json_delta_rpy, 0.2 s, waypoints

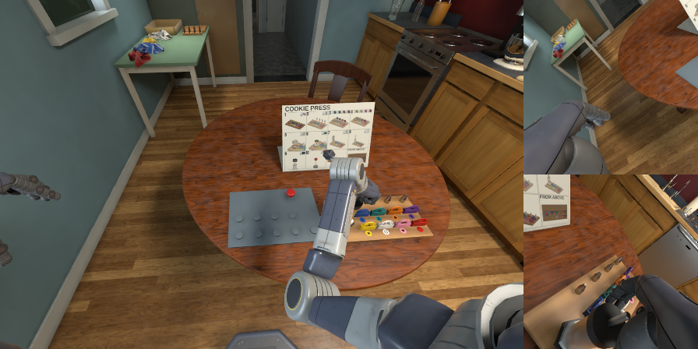R 503 -350 899, 0 -1 -100, 31 -95 1, 61, tips 15 9 125, 24 84 125, 6 84 126, -10 40 66, -22 39 60. L 322 369 1163, 0 0 -100, -100 0 0, 96, tips 15 12 123, 21 -106 124, 4 -106 125, -13 -107 122, -28 -104 102. Base. Camera 112 -5 1473, 68 -6 -73, -8 -100 0

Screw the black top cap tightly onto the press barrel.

{"right": {"position": {"x": -0.1, "y": -0.1, "z": -0.2}, "rotation": {"roll": 0.0, "pitch": 0.1, "yaw": 28.5}, "thumb": {"thumb_x": 0.0, "thumb_y": 0.2, "thumb_z": 0.0}, "index": {"index_x": 0.0, "index_y": -0.7, "index_z": 0.0}, "middle": {"middle_x": 0.2, "middle_y": 0.5, "middle_z": 0.0}, "ring": {"ring_x": 0.0, "ring_y": 0.0, "ring_z": 0.1}, "little": {"little_x": 0.2, "little_y": 0.1, "little_z": 0.1}}, "left": {"position": {"x": 0.0, "y": 0.3, "z": -0.1}}}
